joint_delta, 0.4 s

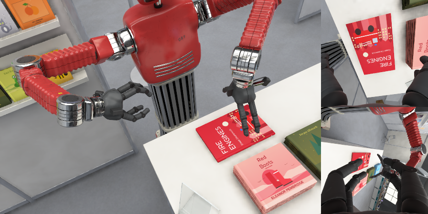R joints -41 113 51 98 -13 77 91, 421 -240 261, -13 87 -48, -25 44 87, 47, tips 18 -35 147, 18 28 147, -18 28 147, -18 -28 147. L joints 129 12 -127 82 -48 74 38, 532 60 127, 0 1 -100, 97 -23 0, 126, tips 18 101 127, 18 -102 129, -18 -102 129, -18 102 129. Torso joints 566. Camera 972 -319 842, -64 15 -75, 40 90 -16

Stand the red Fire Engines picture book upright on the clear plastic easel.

R429423488552561383412476t500508500i500498499m500498499r500502499 L431496501526440439669500t500500500i500500500m500500500r500500500
